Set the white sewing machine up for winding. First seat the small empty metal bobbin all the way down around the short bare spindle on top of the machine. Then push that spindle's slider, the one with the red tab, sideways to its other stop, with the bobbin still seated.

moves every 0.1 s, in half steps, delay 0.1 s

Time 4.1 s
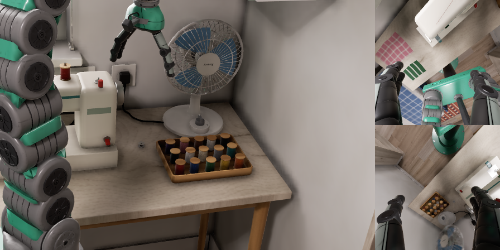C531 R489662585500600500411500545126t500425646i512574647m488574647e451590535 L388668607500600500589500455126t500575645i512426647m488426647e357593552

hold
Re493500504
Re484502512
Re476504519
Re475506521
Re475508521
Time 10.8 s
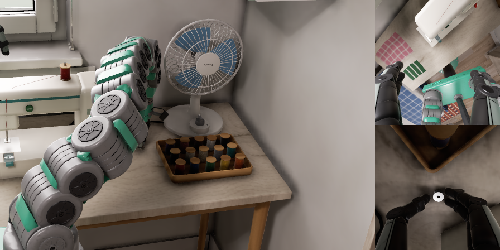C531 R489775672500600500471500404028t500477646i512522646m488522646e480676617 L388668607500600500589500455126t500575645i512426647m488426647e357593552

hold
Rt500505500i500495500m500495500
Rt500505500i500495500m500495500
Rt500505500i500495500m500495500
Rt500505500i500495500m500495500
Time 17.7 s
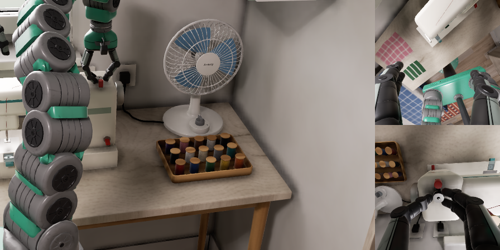C531 R457709652500600500404500471023t500479646i512519646m488520646e437626593 L388668607500600500589500455126t500575645i512426647m488426647e357593552

Rm500504500
hold
Rm500499500
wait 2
R503498489
R506498478
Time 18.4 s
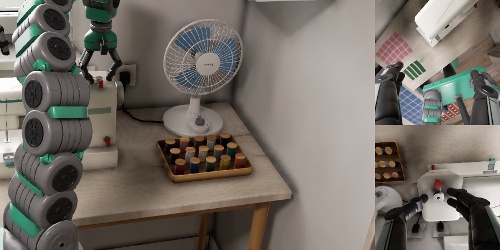C531 R457709652500600500404500471036t500473646i512526646m488527647e437626593 L388668607500600500589500455126t500575645i512426647m488426647e357593552

R510496466
R515496459
R516494465
R515498475
R519500489
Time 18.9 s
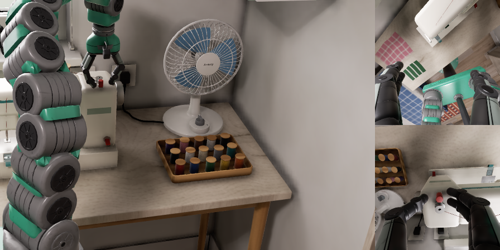C531 R460708643500600500404500471036t500473646i512526646m488526647e434623587 L388668607500600500589500455126t500575645i512426647m488426647e357593552

R519500501
R519500505
R516502504
R514502504
R514500504m500498500
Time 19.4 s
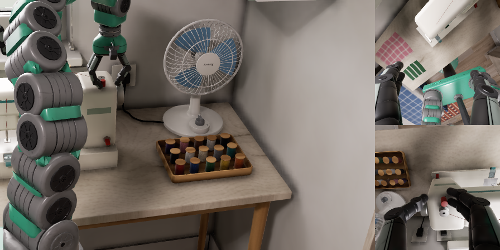C531 R465708643500600500404500471036t500473646i512526646m488527647e438623589 L388668607500600500589500455126t500575645i512426647m488426647e357593552

R511500503
R508500502
hold
R503500501m500496499
Rm500495499
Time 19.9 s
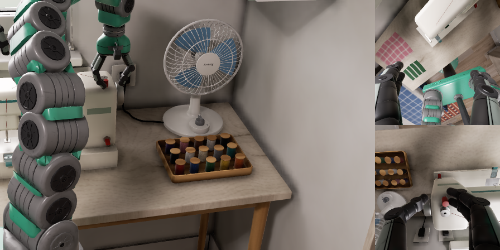C531 R467708644500600500404500471037t500473646i512526646m488529647e439623589 L388668607500600500589500455126t500575645i512426647m488426647e357593552

Rm500494499
R500500500
R495498499m500493499
R490492494
R492476491m500493499
R496458486e492484482
R501438481m500501500
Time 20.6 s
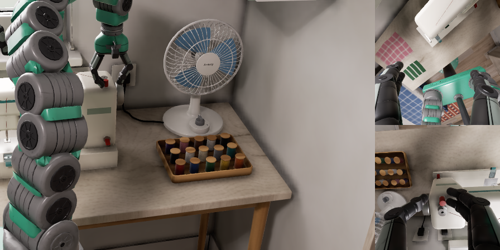C531 R465704642500600500404500471034t500473646i512526646m488523646e437621587 L388668607500600500589500455126t500575645i512426647m488426647e357593552

R504424479m500504500
R506420478
R507424480
R506444483
R503466489
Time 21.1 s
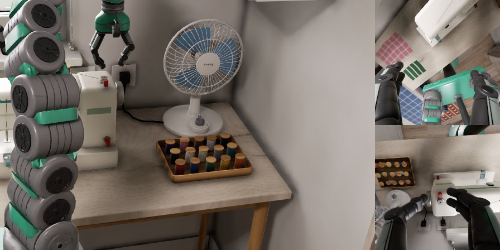C531 R466686637500600500404500471035t500473646i512526646m488526646e439611580 L388668607500600500589500455126t500575645i512426647m488426647e357593552

R502484496
hold
hold
hold
hold
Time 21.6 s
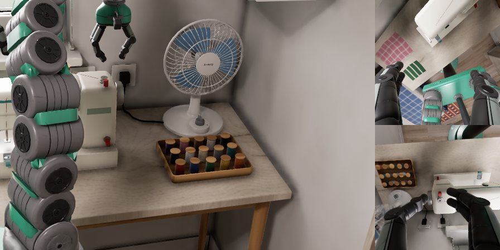C531 R467683636500600500404500471035t500473646i512526646m488526646e440610580 L388668607500600500589500455126t500575645i512426647m488426647e357593552

hold
hold
hold
hold
hold
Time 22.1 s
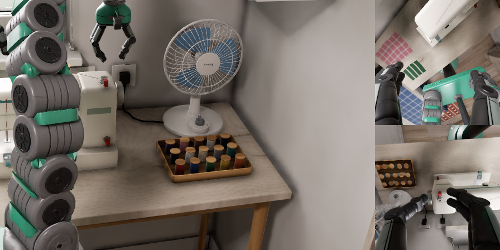C531 R467683636500600500404500471035t500473646i512526646m488526646e440610580 L388668607500600500589500455126t500575645i512426647m488426647e357593552

done
